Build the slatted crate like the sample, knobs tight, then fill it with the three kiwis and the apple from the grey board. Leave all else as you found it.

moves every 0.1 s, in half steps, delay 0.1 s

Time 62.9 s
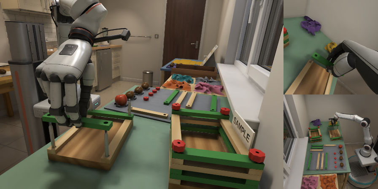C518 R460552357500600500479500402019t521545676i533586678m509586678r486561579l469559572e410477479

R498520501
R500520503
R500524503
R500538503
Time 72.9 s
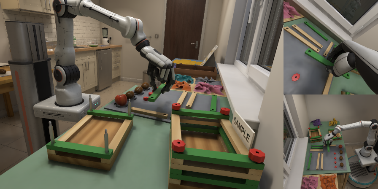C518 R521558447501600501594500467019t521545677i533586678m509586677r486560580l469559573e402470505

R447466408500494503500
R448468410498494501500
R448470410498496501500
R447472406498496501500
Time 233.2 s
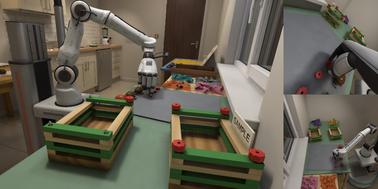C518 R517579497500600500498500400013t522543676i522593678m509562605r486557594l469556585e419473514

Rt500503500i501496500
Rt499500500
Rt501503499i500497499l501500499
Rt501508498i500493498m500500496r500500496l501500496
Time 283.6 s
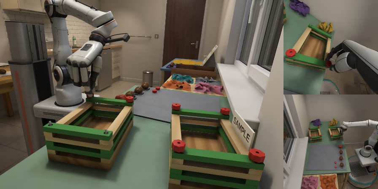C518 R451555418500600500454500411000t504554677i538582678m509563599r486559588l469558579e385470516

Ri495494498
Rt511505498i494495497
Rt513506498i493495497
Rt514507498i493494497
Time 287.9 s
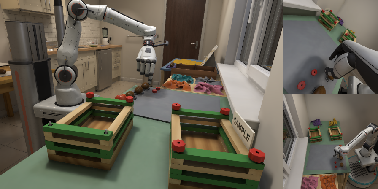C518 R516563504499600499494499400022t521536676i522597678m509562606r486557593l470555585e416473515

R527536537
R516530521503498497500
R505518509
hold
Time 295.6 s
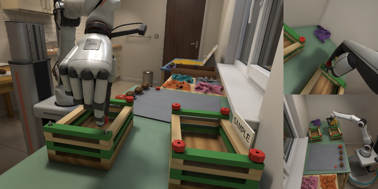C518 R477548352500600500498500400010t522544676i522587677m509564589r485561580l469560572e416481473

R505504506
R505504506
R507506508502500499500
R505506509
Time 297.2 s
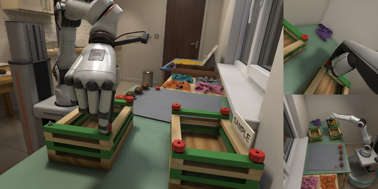C518 R479554353500600500497500400010t522545676i522588678m509564589r486561579l469560572e417482472

R500504503
R500504503
R500504503
R500498503
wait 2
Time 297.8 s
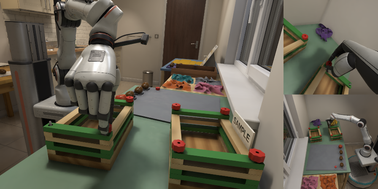C518 R479554353500600500497500400010t522545676i522588677m509564589r486561579l469560572e417481472

R500498503
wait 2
Rt501505499i501495499m500500502r500499501l500500501
Rt500496500i500504500m500500503r500499503l500499502
Rt498495500i502504500m500499504r500499504l501499503
Rt492497500i508502500m500500504l501499503
Rt485503500i514497500m500500503r500500503
Rt483508500i515493500m500500503l501500502
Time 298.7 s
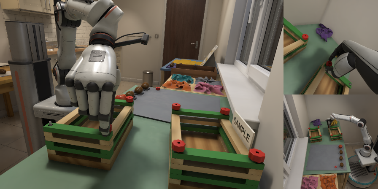C518 R479554353500600500498500400015t519541676i525592678m509563593r486560583l469558575e417482472

Rt488509500i510492500r500500502
Rt498509500i503491499m500500502l500500502
Rt506511499i496490498r500499501
Rt509511499i494489497m500500501r500499501
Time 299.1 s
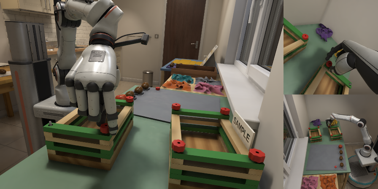C518 R479554353500600500498500400001t503550676i541583678m509563596r486560586l469558577e417482472

Rt510507499i495493498m500500501
Rt510506499i496494498r500500501
Rt511506498i495494497
R500498503t512506498i493494497m500500501l501499501
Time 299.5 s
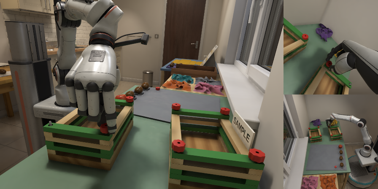C518 R479554353500600500498500400000t506551676i537581678m509564598r486559587l469558578e417481472

Rt513507498i492494497
Rt514508497i492493496
Rt514509497i493491497
Rt513511496i494490496
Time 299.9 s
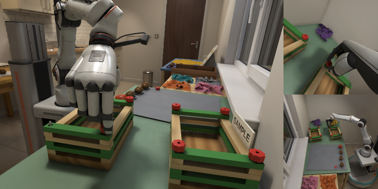C518 R479554353500600500498500400007t513547676i529587678m509563598r486559587l469557579e417481472

Rt511512497i497489497
Rt505500500i498500500r500500501
Rt502496500i499503500
Ri499503499
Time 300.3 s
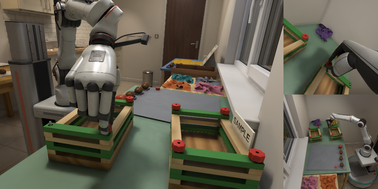C518 R479554353500600500498500400010t524545676i522590678m509564599r486559587l469557579e417481472

Rt494497499i504502499
Rt486501500i512498500
Rt481506500i517494500
Rt484509500i515491500
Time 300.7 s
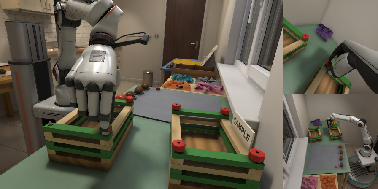C518 R479554353500600500498500400015t518541676i527592677m509564599r486559588l469557579e417481472

Rt493510499i506491499
Rt503510499i499490498
Rt508511499i494489498
Rt511508499i495492498
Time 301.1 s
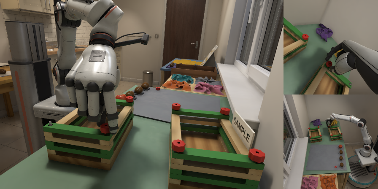C518 R479554353500600500498500400000t503551676i540581677m509564599r486559588l469557579e417481472

Ri495494498
Rt511507498i495494497
Rt512507498i494494497
Rt513507498i493494497
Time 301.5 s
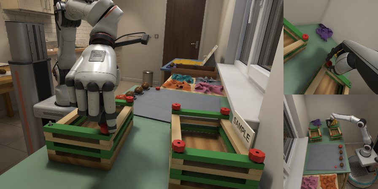C518 R479554353500600500498500400002t507550676i537582678m509564599r486559588l469557579e417481472

Rt513508497i492493496
Rt513510497i492492497
Rt512511497i494491497
Rt510512496i496490497
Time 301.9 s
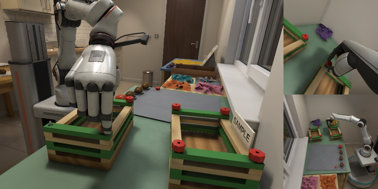C518 R479554353500600500498500400008t516546676i527587678m509564599r486559588l469557579e417481472

Rt505500499i497500500
Rt503497499i499503500
Rt502496500i499504500
Rt497497500i501503499
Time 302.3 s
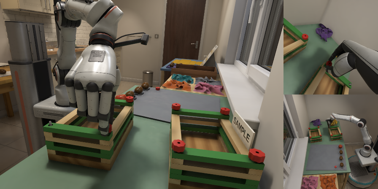C518 R479554353500600500498500400011t523544676i522590678m509564599r486559588l469557579e417481472

Rt489499500i508501499
Rt482504500i515496500
Rt482508500i517492500
Rt490509500i511491500
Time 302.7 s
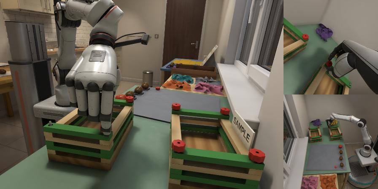C518 R479554353500600500498500400014t513542676i531591677m509564599r486559588l469557579e417481472

Rt500510499i502491499
Rt507511499i495489498
Rt509511498i494489497
Rt509507499i495493498
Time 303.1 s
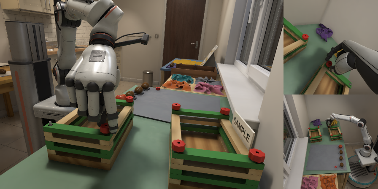C518 R479554353500600500498500400000t505552676i539580677m509564599r486559588l469557579e417481472

Rt510506499i495494498
Rt511506499i494495497
Rt512506498i493495497
Rt513507497i492494496
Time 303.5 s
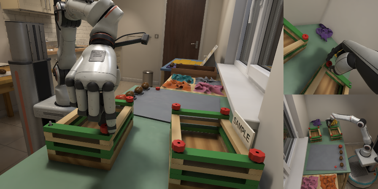C518 R479554353501600500498500400001t507550676i536582678m509564599r486559588l469557579e417481472

Rt514508497i492492497
Rt513509497i493491497
Rt512511497i495489497
hold
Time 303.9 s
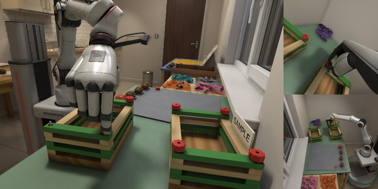C518 R479554353500600500498500400010t518545676i526589678m509564599r486559588l469557579e417481472

Rt503499499i498501499
Rt501496499i499503499
Rt499496499i500503499
Rt493498500i506502500
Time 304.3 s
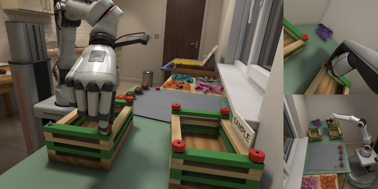C518 R479554353500600500498500400013t524543676i521591677m509564599r486559588l469557579e417481472

Rt485502500i513498500
Rt481507500i517493500
Rt486510500i513491500
Rt495510500i505491500
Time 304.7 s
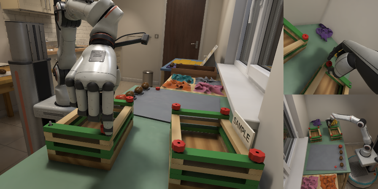C518 R479554353500600500498500400012t509543676i535590677m509564599r486559588l469557579e417481472

Rt504511499i497490498
Rt509511499i494489497
Rt510508499i495493498
Rt510507499
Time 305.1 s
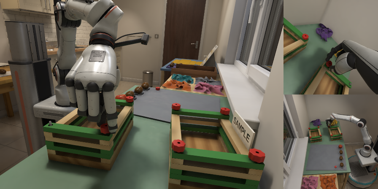C518 R479554353500600500497500400000t504552676i538580677m509564599r486559588l469557579e417481472

Rt511507499i495494498
Rt512507498i494494497
Rt513507497i493494496
Rt513508497i492493497
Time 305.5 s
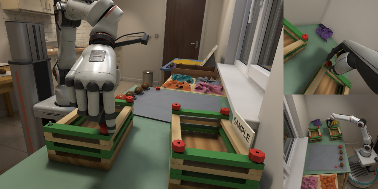C518 R479554353500600500498500400003t509549676i535583678m509564599r486559588l469557579e417481472

Rt513509497i492492497
Rt512511497i494491497
Rt510512496
Rt504500499i497501500
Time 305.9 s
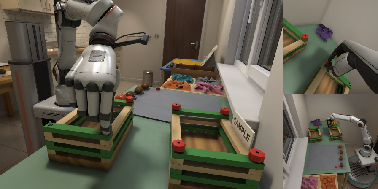C518 R479554353500600500498500400009t519545676i524588678m509564599r486559588l469557579e417481472

Rt503497499i498503500
Rt502496500i499504500
Rt497496500i503503499
Rt488500500i510500499
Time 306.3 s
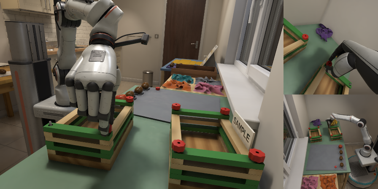C518 R479554353500600500498500400013t524543676i522591678m509564599r486559588l469557579e417481472

Rt482505500i516495500
Rt483509500i516492500
Rt491509500i509491500
Rt501510499i500490498
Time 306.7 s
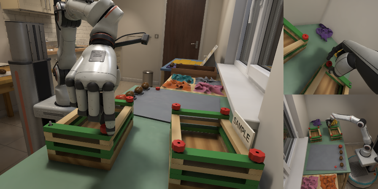C518 R479554353500600500498500400009t506546676i538588678m509564599r486559588l469557579e417481472

Rt507511499i494489498
Rt509511498i494490497
R498498501t509507499i495493498
Rt510506499i495494498
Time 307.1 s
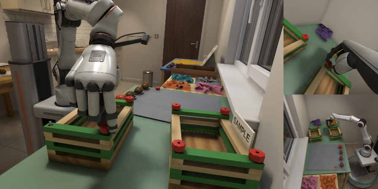C518 R479554353500600500498500400000t505552676i538580677m509564599r486559588l469557579e417481472

Rt512506498i494494497
Rt513506498i493494497
Rt514507497i493494496
Rt514509497i492492496
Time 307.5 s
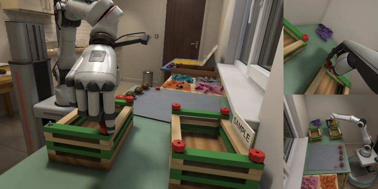C518 R479554353501600500498500400004t509548676i534584678m509564599r486559588l469557579e417481472

Rt513511497i493491497
Rt511512496i495489497
hold
Rt502499499i498501499
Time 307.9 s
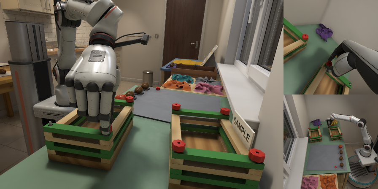C518 R479554353500600500498500400010t522545676i523589678m509564599r486559588l469557579e417481472

Rt501496500i499504500
Rt498496500i500504500
Rt491498500i507501500
Rt484503500i515497500
